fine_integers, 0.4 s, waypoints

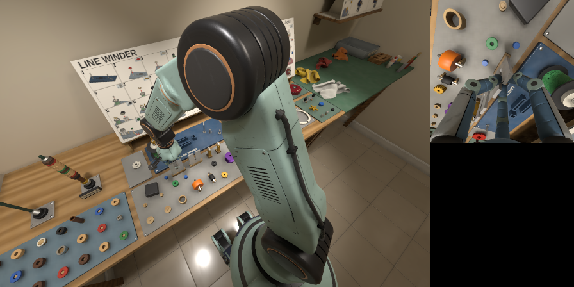R 409 148 83, 0 0 -100, 100 1 0, 9, tips 0 -9 147, 12 8 147, -12 8 147. Base. Camera 37 171 669, 50 -32 -80, -53 -85 0
40873,14784,8348,22123,22256,31,926,0,-853,14693,1204,832,14717,-1222,820,14715,0,0,0

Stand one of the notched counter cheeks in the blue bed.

43132,13484,12835,22123,22256,35,0,0,-1,14240,780,30,14411,-907,111,14396,0,0,0
